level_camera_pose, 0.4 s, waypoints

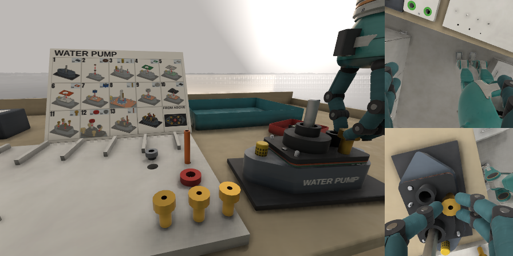R 242 77 238, 1 100 -1, -6 -1 -100, 15, tips 0 -16 145, 12 16 146, -12 16 146. L -355 -209 -18, 0 100 0, 88 0 48, 126, tips 0 75 145, 12 -74 147, -12 -74 147. Base. Head -29 18. Camera 189, 0 31 95, 100 0 0
R561519310501600499494499400015t500500500i500500500m500500500 L411448246500600500588500548126t500500500i500500500m500500500 B500500500 E500500

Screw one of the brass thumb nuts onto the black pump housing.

R561519309501600499415500447000t500513494i500488496m500489496 E501499
